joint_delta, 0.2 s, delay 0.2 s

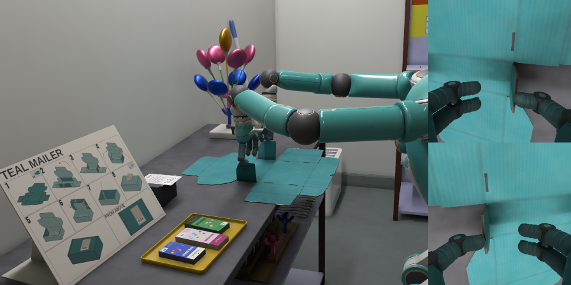R joints 105 47 -56 68 92 -92 -46, 633 -110 74, 0 25 -97, 1 97 25, 39, tips 0 -26 127, 12 30 131, -12 30 130. L joints 108 49 -61 68 96 -89 -48, 632 112 74, -1 -25 -97, 1 97 -25, 39, tips 0 26 128, 12 -30 130, -12 -30 131. Torso joints 366. Base. Camera 140 1588 593, 37 -89 -28, -93 -37 -6

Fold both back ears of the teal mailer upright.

R491470503492511541511492t500504499i500493498m500493498 L485468515493503535512492t500495499i500507498m500507498 B500500500
